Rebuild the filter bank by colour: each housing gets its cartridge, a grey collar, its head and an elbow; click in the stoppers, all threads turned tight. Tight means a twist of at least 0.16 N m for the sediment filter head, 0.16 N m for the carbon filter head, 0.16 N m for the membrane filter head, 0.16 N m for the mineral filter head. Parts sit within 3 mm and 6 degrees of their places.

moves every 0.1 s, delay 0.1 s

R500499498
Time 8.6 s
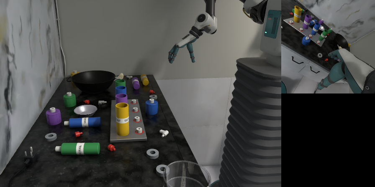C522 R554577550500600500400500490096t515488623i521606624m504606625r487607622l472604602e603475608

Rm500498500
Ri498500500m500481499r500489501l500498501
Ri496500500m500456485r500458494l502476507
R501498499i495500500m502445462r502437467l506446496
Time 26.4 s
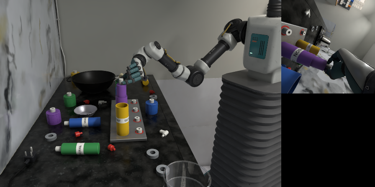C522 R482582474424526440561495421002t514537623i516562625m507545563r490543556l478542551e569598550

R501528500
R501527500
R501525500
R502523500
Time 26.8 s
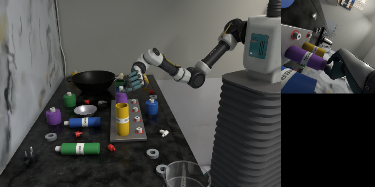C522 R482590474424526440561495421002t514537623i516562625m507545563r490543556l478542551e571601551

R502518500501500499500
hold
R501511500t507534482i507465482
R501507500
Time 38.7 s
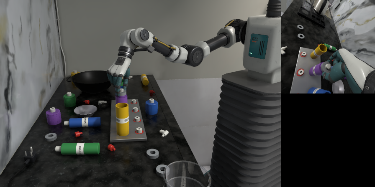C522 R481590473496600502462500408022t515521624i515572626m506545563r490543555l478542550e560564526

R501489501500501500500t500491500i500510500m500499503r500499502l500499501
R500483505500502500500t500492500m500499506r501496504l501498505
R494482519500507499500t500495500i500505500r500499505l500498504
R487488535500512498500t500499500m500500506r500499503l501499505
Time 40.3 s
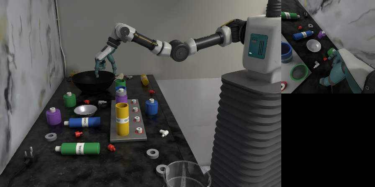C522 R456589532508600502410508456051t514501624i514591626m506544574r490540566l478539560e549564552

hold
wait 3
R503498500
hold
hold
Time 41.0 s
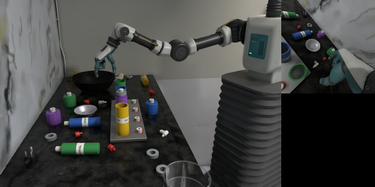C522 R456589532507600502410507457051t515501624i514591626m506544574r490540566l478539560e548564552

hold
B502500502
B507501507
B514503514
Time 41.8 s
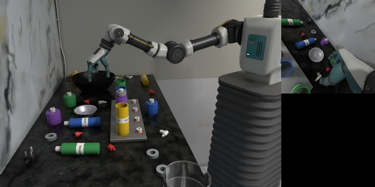C522 R449589511507600502414507450051t515501624i514591626m506544574r490540566l478539560e541564540

B542510542
B544511544
B544510544
B543510543
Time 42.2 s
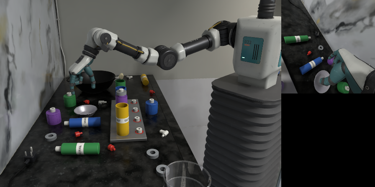C522 R440589471507600503420507440051t515501624i514591626m506544574r490540566l478539560e529564513

B540510540
B537509536
B532507532
B526506526
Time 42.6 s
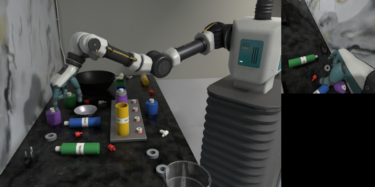C522 R437589435506600504428507431051t515501624i514591626m506544574r490540566l478539560e520564486

B519504519
B512502512
hold
hold
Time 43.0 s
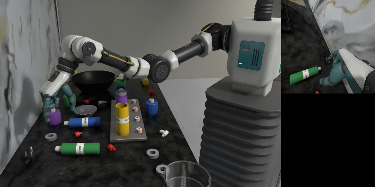C522 R436589419506600505431508428051t515501624i514591626m506544574r490540566l478539560e516565472

hold
hold
hold
hold
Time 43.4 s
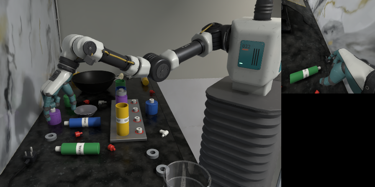C522 R437589421506600504431507428051t515501624i514591626m506544574r490540566l478539560e516564472

hold
hold
hold
hold
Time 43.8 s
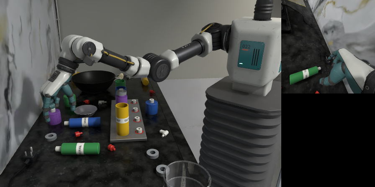C522 R437589420506600504431507428051t515501624i514591626m506544574r490540566l478539560e516564472

hold
R498499508500503500500
R493500518500506500500
R486503533500511500500
R481505543500514500500
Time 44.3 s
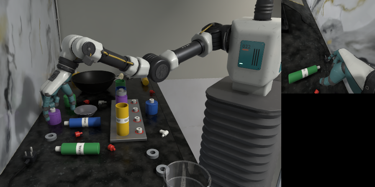C522 R435589423506600504429507430051t515501624i514591626m506544574r490540566l478539560e515565473

R477506553500518501500
R474506558500520502500
R473507561500521502500
R472507561499520502500
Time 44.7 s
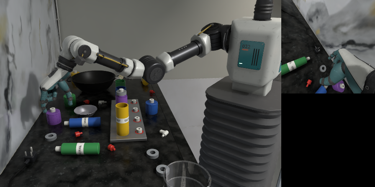C522 R425593442506600503415507448051t515501624i514591626m506544574r490540566l478539560e512570484

R473507561499520503500
R474508560500519504500
R477509553500517504500
R481511543500514503500
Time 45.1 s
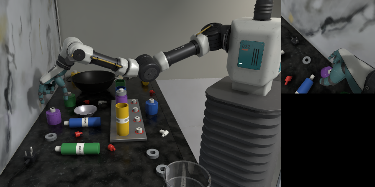C522 R413596466503600500404503474051t515501624i514591626m506544574r490540566l478539560e508572496

R489514526500508502500
R496515512501504502500
R501510503
hold
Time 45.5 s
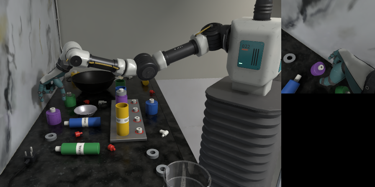C522 R407602478500600500401500487051t515501624i514591626m506544574r490540566l478539560e507572501

R502498500
hold
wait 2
R502505498t501502500i501500500
R501514496t501507500i501495500m500500499r500500499l501500499
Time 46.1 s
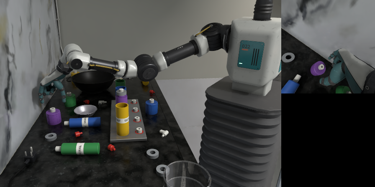C522 R407604479500600500401500487051t515501624i514591626m506544574r490540566l478539560e507573501

R501522496t500502500i501500500m500499500r500500501l501500500
R500524497t500507500i500494500m500499499r500500499l500500499
R501521498t500504500i500497500m500500501r500500501l500500501
R502516499499499500500t500504500
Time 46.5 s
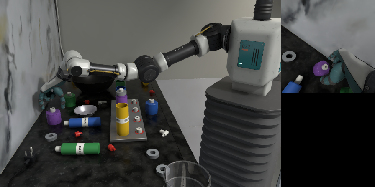C522 R406612477500600500401500487045t515506625i515589626m506543574r490540566l479539559e508574500

R502508500t500503500i500497500
R502502501500500500500t500503500
Rt500503500i500497500l500500499
Rt500503500i500497500
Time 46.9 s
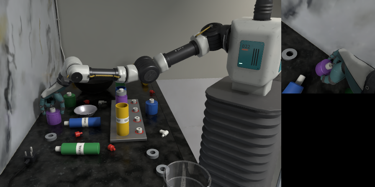C522 R406617477500600500401500487037t515511625i515584626m506544574r490540566l479539560e508574499

Rt500503500i500497500
Rt500499500i500500499
Rt500505499i500495499m500500499r500500499
R503493501t501511499i501489499m500500497r500500497l501500498
R503484501t501514498i501486499
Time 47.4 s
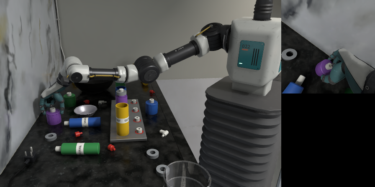C522 R406617477500600500401500487035t515512624i515582625m506544574r490540566l479539559e508574499

R505473497500498500500m500500497r500500497l501500497
R510463490500493500500t501516498i501485498m500500497r500500497
R520460478500485500500m500500497r500500497l501500497
R530463465500477500500m500500497r500500497
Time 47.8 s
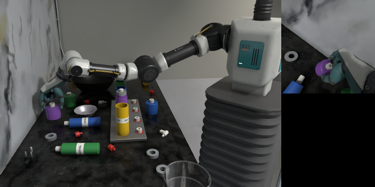C522 R407608475500600500401500483033t515514624i515581625m507544570r490540562l479539556e508574500

R537468456500471500500m500500497r500500497l500500498
R539470452500468499500
R539471452500468499500m500500497r500501498l500501498
R539470451499468499500
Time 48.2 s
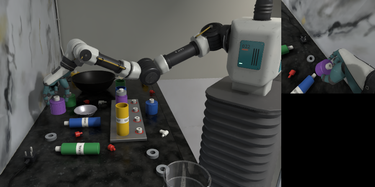C522 R420596460500600501414500450033t515514624i515581625m507544567r491540559l479539554e509577500

R540470451499468499500m500500497r499501498
R539470452499468500500
R539470452500468500500m500501498r499501499l500501499
R539471451500468500500
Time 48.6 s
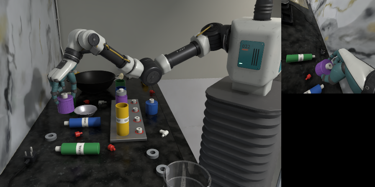C522 R435585441500600500443500418033t515514624i515581625m507544563r490541557l479540552e510574491

R539470451499468499500
R539471452499468499500r500502499l500501499
R536472457500471500500
R533475462500474500500
